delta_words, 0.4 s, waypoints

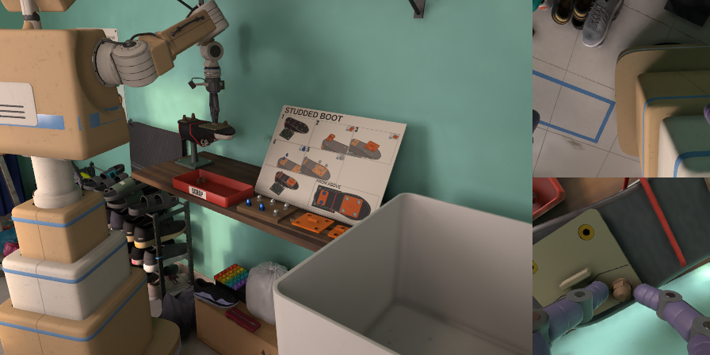R -188 327 1493, 0 100 0, -29 0 96, 19, tips 0 -18 146, 0 18 146. L -741 543 1419, 0 100 0, 97 0 -26, 126, tips 0 75 146, 0 -74 147. Base. Camera 1269, 0 35 94, 100 0 0

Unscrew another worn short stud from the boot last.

R right 1 down 1 away 1 cw 53 open 1t500500500i500500500 L right 0 B500500500
